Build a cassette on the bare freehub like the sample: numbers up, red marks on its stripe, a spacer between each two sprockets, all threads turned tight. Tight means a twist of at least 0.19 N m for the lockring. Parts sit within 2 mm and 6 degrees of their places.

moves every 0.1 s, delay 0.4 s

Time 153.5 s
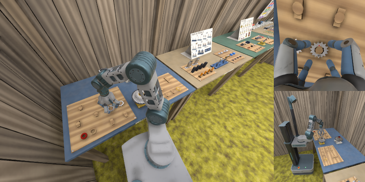C550 R443656344500600500400500504074t500453657i547500657m500546657r454500657e499551321

hold
hold
Rt500505500i494500500m500495500r506500500
Rt500511500i488500500m500489500r511500500
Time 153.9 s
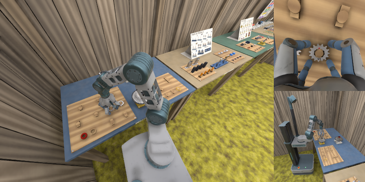C550 R443661344500600500400500504074t500453657i547500657m500546657r454500657e496552322

Ri489500500
Rt500502500i495500499m500495499r505500499
Rt500503499i493500498m500493498r507500498
hold
R500499500m500494498
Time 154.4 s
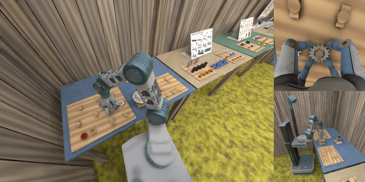C550 R443661344500600500400500504065t500458657i542500657m500542657r458500657e496552322

R500492500
R500483500
R501471500
R504462501500501500500m500495499
R516459505500503500500
R528462509500505500500
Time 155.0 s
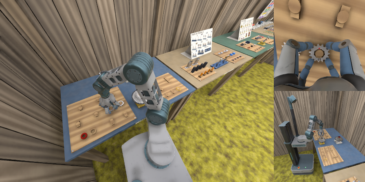C550 R443660344500600500400500504059t500461657i539500658m500539657r461500657e497552322

R539468512500505499500
R545474514500505499500
R548480515500505499500
R550484515500505499500
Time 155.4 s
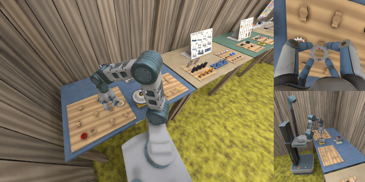C550 R446645345499600500400499506059t500461657i539500658m500539657r461500657e506548319

R551488515500505499500
R551491516500506500500
R552494516499506500500
R551498516500505499500
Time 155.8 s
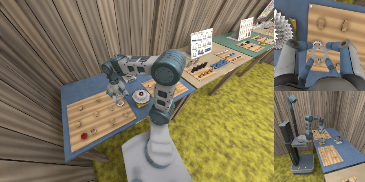C550 R464633350500600501401499513059t500461657i539500658m500539657r461500657e523546314

R545505514500504499500
R537510511500504499500
R523514507500503499500
R509514503
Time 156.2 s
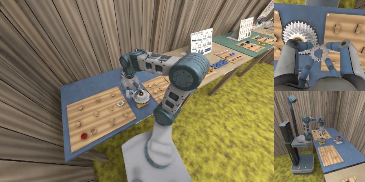C550 R486629357499600500402499522059t500461657i539500658m500539657r461500657e537545309

R502509501500501500500
R500503501
hold
hold
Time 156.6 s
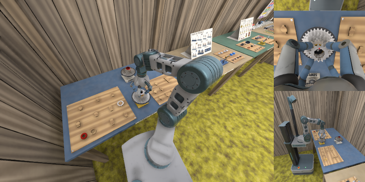C550 R502633362500600500404500527059t500461657i539500658m500539657r461500657e542545306

R500501500
R500503499
R500504499
R500504500
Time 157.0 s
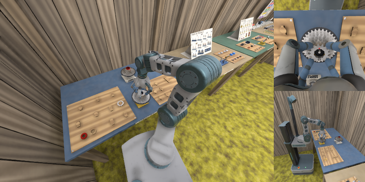C550 R503635362500600500404500528059t500461657i539500658m500539657r461500657e542545307

Ri493499498r506499498
Ri493499498r506499498
Ri493499498r506499498
Ri493499498r506499499
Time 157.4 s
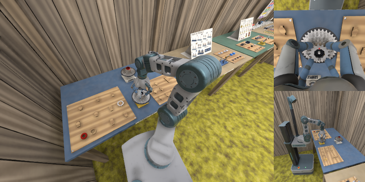C550 R503636362500600500404500528059t500461657i539500658m500539657r461500657e542545307

Ri493499498r506499499
Ri493499498r506499499
Ri493499498r506499499
R501500501i493499498r506499499
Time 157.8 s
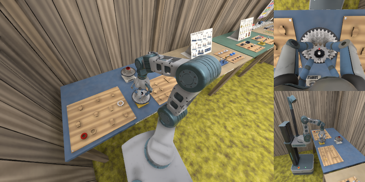C550 R503637362500600500404500528059t500461657i539500657m500539657r461500657e542545307

Ri493499498r506499498
Ri493499498r506499498
Ri493499498r506499498
Ri493499498r506499499
Ri493499498r506499499
R499500500i493499498r506499499
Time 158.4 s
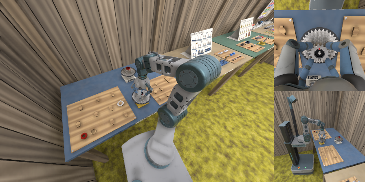C550 R503637362500600500404500528059t500461657i539500657m500539657r461500657e542545307

Ri493498498r506498498
Ri493498498r506498498
Ri493498498r506498498
Ri493498498r506498498
R500501500i493498498r506498498
R500502500i493498498r506498499
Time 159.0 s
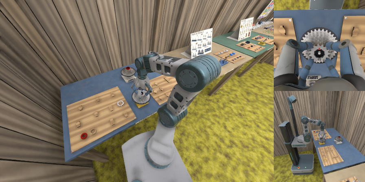C550 R503637362500600500404500528059t500461657i539500657m500539657r461500657e541545307

R500502500i493498498r506498499
Ri493498498r506498499
R500501500i493498498r506498498
Ri493498498r506498498
Ri493498498r506498498
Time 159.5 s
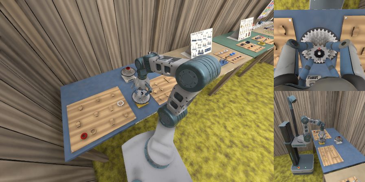C550 R503637362500600500404500528059t500461657i539500657m500539657r461500657e541545307

Rt500503499i495499498m500497499r505499499
Rt500501500i498500500m500499500r502500500
Rt500499500i501500500m500501500r499500500
Rt500497500i503500500m500503500r497500500
Rt500495500i505500500m500505500r495500500
Rt500493500i507500500m500506500r493500500
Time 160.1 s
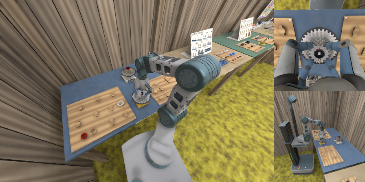C550 R503637362500600500404500528059t500461657i539500657m500539657r461500657e541545307

Rt500495500r495500500
Ri503500500
hold
Rm500501500
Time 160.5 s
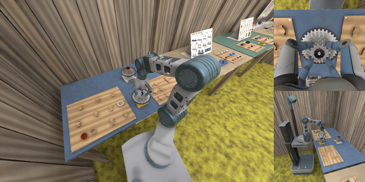C550 R503638362500600500404500528065t500458657i542500657m500542657r458500657e541545307

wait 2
R500492500t500510500i490500500m500490500r510500500
R502484500t500507499i488500498m500488498r512500498
R512480504t500503500i496500500m500497500r503500500
R523481509t500502500i498500500m500499500r501500500
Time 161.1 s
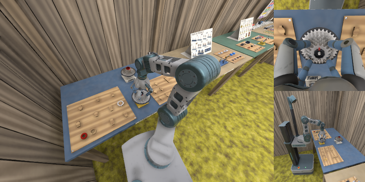C550 R503638362500600500404500528075t500453657i547500657m500547657r453500657e541545307

R536486514t500512497i483500495m500483495r517500495
R545493517t500503501i498500501m500497501r503500501
R550500518t500507499i488500497m500488497r512500497e512500502
R551505519t500496502i507500503m500507503r493500503e512501505
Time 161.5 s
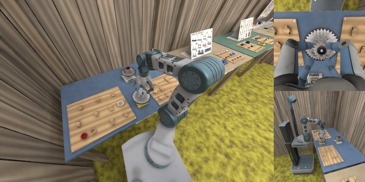C550 R506631363500600500404500528061t500459657i539500657m500539657r461500657e543545305

R550508519t500498501
R549509519i507500502m500507502r493500502
R549511519
R550512518501500499500
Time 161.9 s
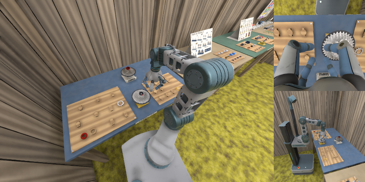C550 R526629371499600499404500527044t500467656i530500656m500530655r470500655e548545304

R549514518
R548515518
R548517518
R547518518
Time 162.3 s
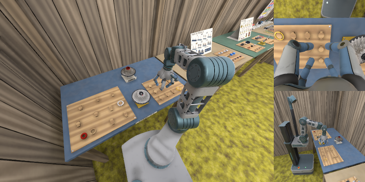C550 R547633379499600499404499527053t500464658i536500658m500536657r464500658e552546309

R546520518
R545521518
R542523517
R535525514
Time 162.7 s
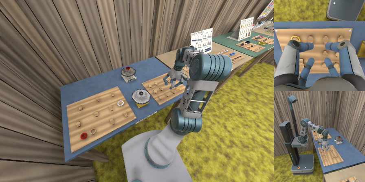C550 R569640386499600500404500527054t500464658i536500658m500537657r464500658e558549318

R522522509
R510517505
R502509501
R500503500
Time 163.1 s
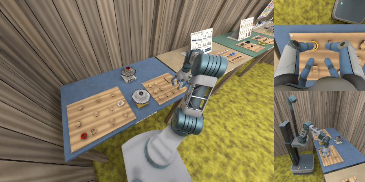C550 R587649393499600500404500527054t500464658i536500658m500537657r464500658e566555329

hold
R499500500500499500500
hold
R499500500500500500500
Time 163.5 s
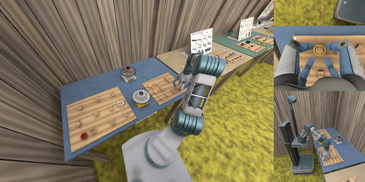C550 R592655395500600500404500527054t500464658i536500658m500537657r464500658e570559334

R500501500
R500505500
R499510500
R499512500
R499512500
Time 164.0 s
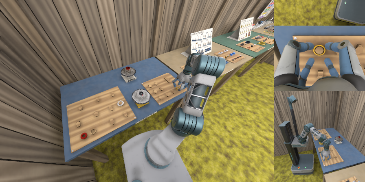C550 R592655395500600500404500527054t500464658i536500658m500537657r464500658e570559334

R500507500
hold
R500500500
hold
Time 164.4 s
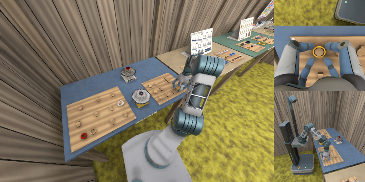C550 R592659395500600500404500527054t500464658i536500658m500537657r464500658e570560335

Rt500506500i494500500m500494500r506500500
Rt500502499i498500499m500498499r502500499
Rt500505499i493500498m500493498r507500498
Rt500505499i492500498m500493498r508500498
Rt500503501i497500501m500497501r503500501
